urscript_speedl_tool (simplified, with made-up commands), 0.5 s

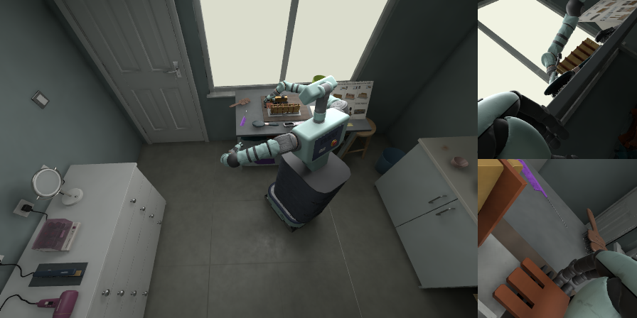R 230 1204 1423, -1 100 1, -100 -1 1, 49, tips 13 9 104, 18 70 106, 4 71 105. L -31 1290 1003, 32 71 62, -44 69 -57, 18, tips 13 -24 105, 18 -55 105, 3 -55 106. Base. Camera 1996, -3 82 57, 100 4 0

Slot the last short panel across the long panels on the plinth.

right: speedl(in_tool([0.000, 0.001, -0.058, 0.00, 0.00, 0.00]), a=5)
right: rq_move(144)
right: set_thumb([0.000, 0.000, 0.000])
right: set_index([0.000, 0.000, 0.000])
right: set_middle([0.000, 0.000, 0.000])
left: speedl(in_tool([0.000, 0.000, 0.000, 0.00, 0.00, 0.00]), a=5)
left: rq_move(197)
left: set_thumb([0.000, 0.000, 0.000])
left: set_index([0.000, 0.000, 0.000])
left: set_middle([0.000, 0.000, 0.000])
set_base([0.000, 0.000, 0.000])
